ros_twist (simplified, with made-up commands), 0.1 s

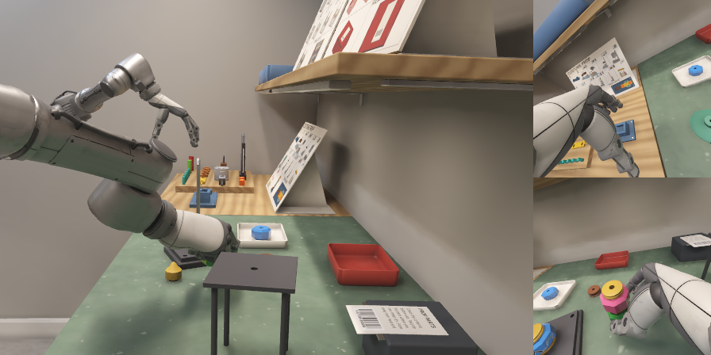R 577 -301 67, 37 61 -70, 86 -52 -1, 28, tips 13 19 134, 17 76 135, 7 49 68, -12 47 60. L 603 248 216, 0 0 -100, -100 -1 0, 104, tips 9 10 133, 25 -112 135, 6 -113 135, -11 -113 131. Base. Camera 352 -1077 360, 38 91 -18, 93 -38 3

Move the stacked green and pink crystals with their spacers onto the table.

right_twist: {linear: {x: -0.001, y: -0.017, z: -0.103}, angular: {x: 0.00, y: 0.00, z: 0.00}}
right_gripper: {position: 0.012}
right_thumb: {thumb_x: 0.000, thumb_y: 0.000, thumb_z: 0.000}
right_index: {index_x: 0.000, index_y: 0.000, index_z: 0.000}
right_middle: {middle_x: 0.000, middle_y: 0.000, middle_z: 0.000}
right_ring: {ring_x: 0.000, ring_y: 0.000, ring_z: 0.000}
left_twist: {linear: {x: 0.000, y: 0.000, z: 0.000}, angular: {x: 0.00, y: 0.00, z: 0.00}}
left_gripper: {position: 0.104}
left_thumb: {thumb_x: 0.000, thumb_y: 0.000, thumb_z: 0.000}
left_index: {index_x: 0.000, index_y: 0.000, index_z: 0.000}
left_middle: {middle_x: 0.000, middle_y: 0.000, middle_z: 0.000}
left_ring: {ring_x: 0.000, ring_y: 0.000, ring_z: 0.000}
cmd_vel: {linear: {x: 0.000, y: 0.000}, angular: {z: 0.00}}
